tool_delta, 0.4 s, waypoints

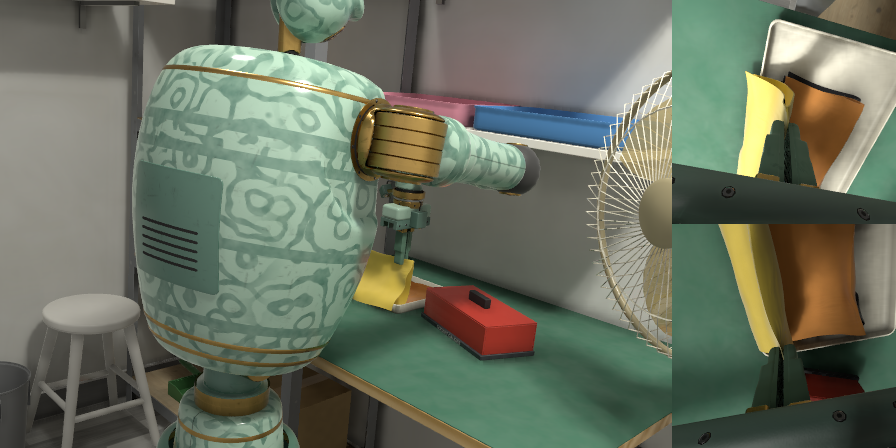R 176 407 1499, -1 100 1, 72 0 70, 3. L 49 408 1636, 1 100 -1, 73 0 69, 3. Base. Camera 519, 2 22 97, 100 -8 0

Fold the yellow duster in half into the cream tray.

R500530513500500500503 L499530513499500500503
